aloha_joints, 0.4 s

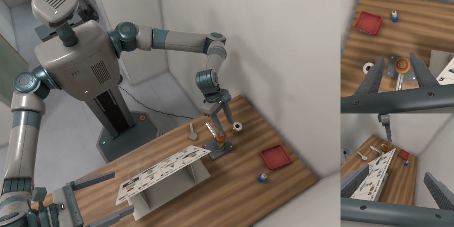R joints 73 33 -30 83 -74 88 -52, 694 -136 445, 12 88 -47, 96 2 28, 128. L joints 72 55 -58 113 -121 95 60, 673 355 238, 49 9 -87, 18 -98 0, 58. Torso joints 724. Base. Camera 905 -41 1078, -45 25 -86, 59 81 -8
[1.257, 0.955, -1.013, 1.977, -2.104, 1.666, 1.041, 0.46, 1.273, 0.575, -0.515, 1.451, -1.295, 1.535, -0.908, 1.00, 0.724, 0.000, 0.000, 0.000]

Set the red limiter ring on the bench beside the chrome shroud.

[1.234, 0.943, -1.024, 1.983, -2.124, 1.648, 1.047, 0.46, 1.273, 0.576, -0.515, 1.451, -1.294, 1.535, -0.909, 1.00, 0.725, 0.000, 0.000, 0.000]
